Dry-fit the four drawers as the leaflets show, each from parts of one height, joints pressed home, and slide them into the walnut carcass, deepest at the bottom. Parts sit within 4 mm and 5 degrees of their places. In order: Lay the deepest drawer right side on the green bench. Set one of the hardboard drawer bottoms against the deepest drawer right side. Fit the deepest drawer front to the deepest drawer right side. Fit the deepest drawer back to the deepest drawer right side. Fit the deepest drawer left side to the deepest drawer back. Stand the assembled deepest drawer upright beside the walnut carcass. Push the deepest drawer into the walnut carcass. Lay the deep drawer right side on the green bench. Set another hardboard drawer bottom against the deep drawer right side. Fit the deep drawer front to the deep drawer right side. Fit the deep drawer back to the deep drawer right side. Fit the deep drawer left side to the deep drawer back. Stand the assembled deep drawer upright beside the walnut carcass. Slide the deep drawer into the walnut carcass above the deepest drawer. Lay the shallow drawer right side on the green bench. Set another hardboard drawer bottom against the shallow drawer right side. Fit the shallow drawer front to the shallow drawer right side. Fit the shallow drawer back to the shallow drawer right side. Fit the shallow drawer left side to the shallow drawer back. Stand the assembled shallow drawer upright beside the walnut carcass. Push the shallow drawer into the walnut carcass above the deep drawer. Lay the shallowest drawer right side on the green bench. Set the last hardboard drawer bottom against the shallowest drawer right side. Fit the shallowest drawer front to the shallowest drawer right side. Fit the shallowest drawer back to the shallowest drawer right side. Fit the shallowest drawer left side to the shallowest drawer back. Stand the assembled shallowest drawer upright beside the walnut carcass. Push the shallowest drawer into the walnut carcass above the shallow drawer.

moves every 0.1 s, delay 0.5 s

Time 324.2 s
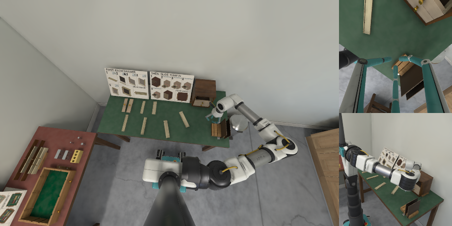C566 R593750343500600500600500505025t500481699i516510700m484510699e641664269

R536516485500506500500
R521510491
hold
hold
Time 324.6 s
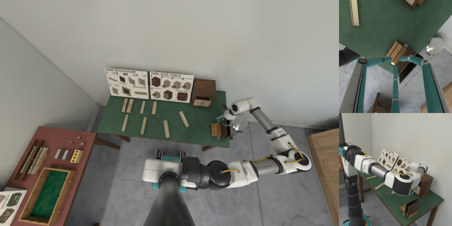C566 R612748336500600500600500494025t500481699i516510700m484510699e644660254

R499499499
hold
hold
R497505499t500501500i497498499m502499499
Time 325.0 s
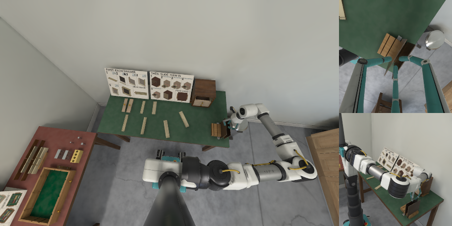C566 R622752332499600500599501489025t500481699i516510700m484510699e644660248

R497511499500501499500t500507498i490494497m509494497
R497516499t500501500i498498500m502498500
R498517499t500506498i492495497m508495497
R498517498t500498502i505503502m496503502
R499515498
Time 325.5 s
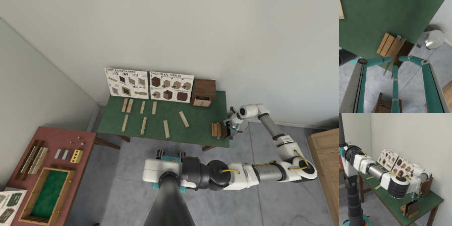C566 R622753332500600500599500489025t500481699i516509699m484510699e645660248

R499510499i506504502
Rt500499500
Rm499500500
hold
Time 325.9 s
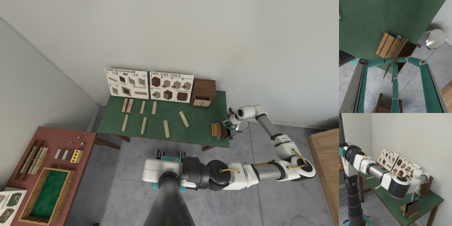C566 R621759332500600500599500488010t500486698i509505698m491505697e644661250

hold
hold
hold
R498498499
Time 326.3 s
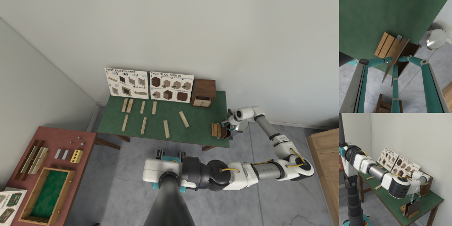C566 R621762332500600500599500488022t500483700i515509700m485509700e644662250

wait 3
R499498499t500506500i496497500m505497500
hold
Rt500506500i495497500m505497500
Rt500506500i495498500m505497500
Rt500506500i495498500m505497500
Rt500501500i495497500m505497500
Ri500499499m505496499
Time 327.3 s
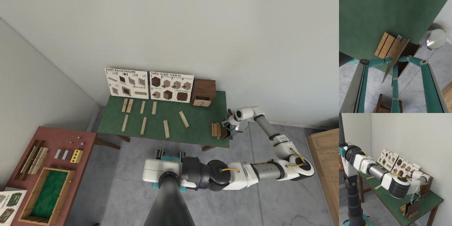C566 R621762332500600500599500488013t500488700i512506700m489506700e644662250

Rt500509496i493495496m508495496
Rt500522491i480488490m519488490
Rt500530486i467480481m532480480
R498493499t500530486i465478479m534477478
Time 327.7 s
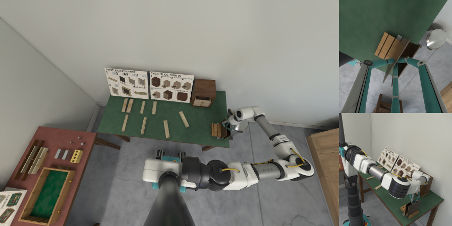C566 R621761332500600500599500488004t500491700i507505700m493505700e644662250

R498484499i466479479
R498476499m533479479
R499473499
R499478499
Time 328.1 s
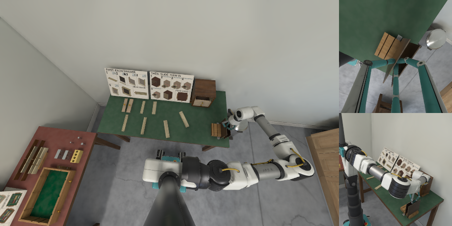C566 R621762332500600500599500488000t500494699i504504698m497504699e644662250

R499486499
R498493499
hold
hold
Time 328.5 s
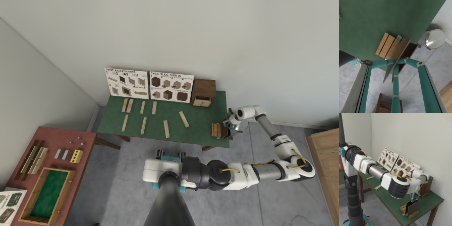C566 R621756332501600500599499488000t500494698i504504698m497504699e645661249

hold
R485497504500497500500
R471496509500495500500e499501517
R454494515500493500500
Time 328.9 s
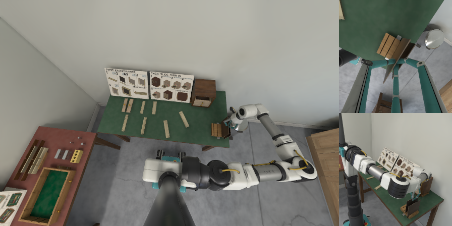C566 R621752332500600500599500488000t500494698i504504698m497504699e645660248

R444493519500491500500
R438493520500490500500
R436494521500490500500
R436496521500490500500
R436497522500490500500e484506550
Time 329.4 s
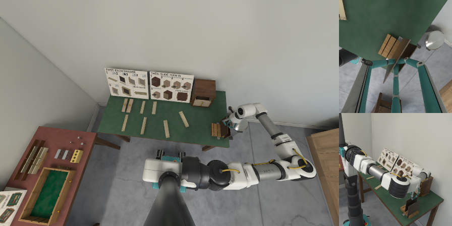C566 R616752334500600500600500491000t500494698i504504698m497504699e644661253

R436499521500489500500
R436500521500489500500
R436502521500489500500
R436503521500490500500
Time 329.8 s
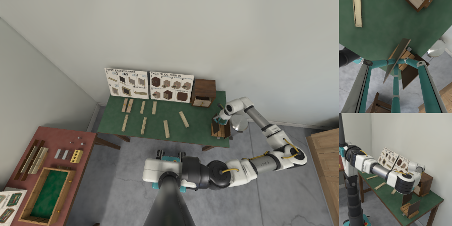C566 R596750341500600500600500502000t500494698i504504698m497504699e641664269

R436505521500490500500
R436506520500490501500
R437507520500490501500
R440509519501490501500e461508541
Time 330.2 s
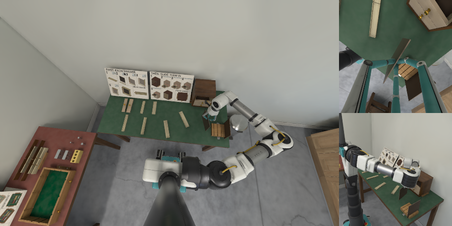C566 R575750348501600499599499515000t500494698i504504698m497504699e633666287

R453514515501492500500
R467517510501495500500
R483513505
hold
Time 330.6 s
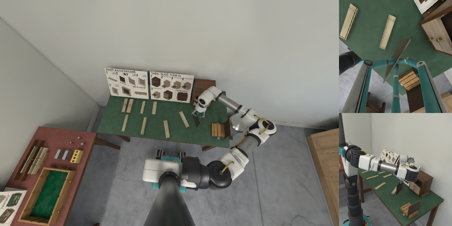C567 R554753355501600499596500527000t500494698i504504698m497504699e621670304

hold
hold
hold
R495499497
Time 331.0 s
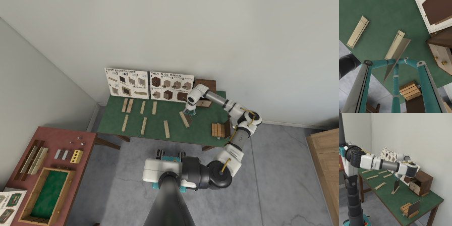C567 R539758360501600499594500535000t500494698i504504698m497504699e612672313

R490500496500499499500
R487500494
R487501494
R489502495
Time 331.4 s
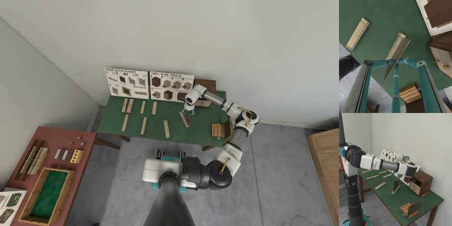C567 R538759361500600499594500535000t500494698i504504698m497504699e612673313

R492504497
hold
hold
hold
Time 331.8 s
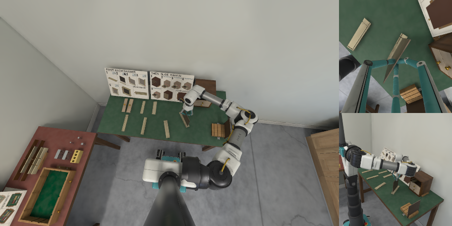C567 R535759359501600499593499536000t500494698i504504698m497504699e610673315

hold
R499499499
hold
R499500499
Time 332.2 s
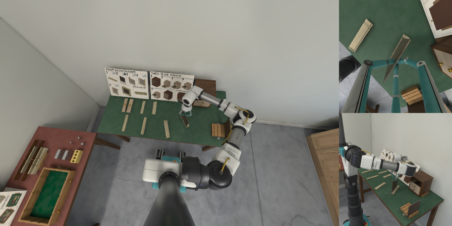C567 R534761359501600499593499536000t500494698i504504698m497504699e609674315

R499500499
R499501499
R499501499
R499502499
R499502499
R499503499
R499503499
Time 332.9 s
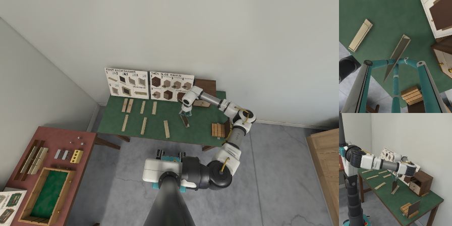C567 R534761359501600499593499536000t500494698i504504698m497504699e609674315

R499503498
R499504498
R499505499i467479480
R499506499
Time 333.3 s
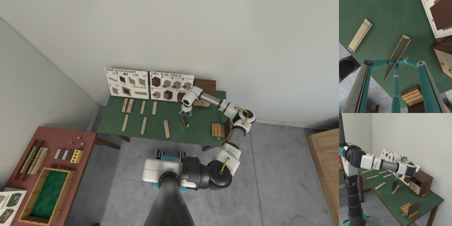C567 R534762359501600499593499536000t500494698i504504698m497504699e609675315

R499507499
R500508498
R500509498
R500509498
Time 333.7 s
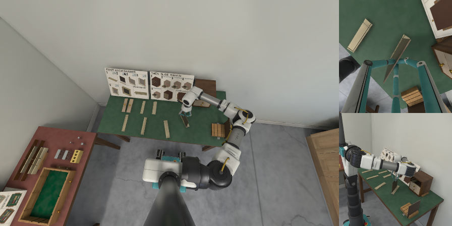C566 R534762359501600500593499536000t500495698i504504698m497504699e609675316

R500510498m533478479
R499499500
R500499499
hold
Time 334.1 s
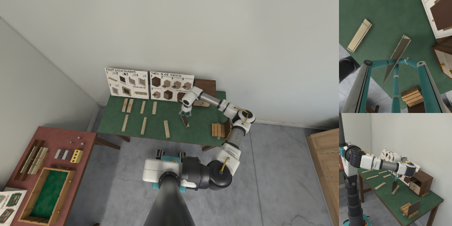C566 R534763360501600500593499536000t500495698i504505698m497505699e609675316

hold
hold
R499500499
R499500498t500522491i474483486m526483485
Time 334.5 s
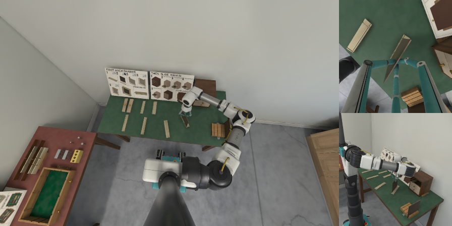C566 R534763360501600499593499536000t500495698i504505698m497505699e609675316

Rt500507497i491494496m509494496
Rt500499500i501500500m499500500
Rt500499500i501500500m499500500
Rt500499500i501500500m499500500
Rt500499500i501501500m499501500
Rt500495500i504502500m494503500
Rt500486500i510504500m487505499
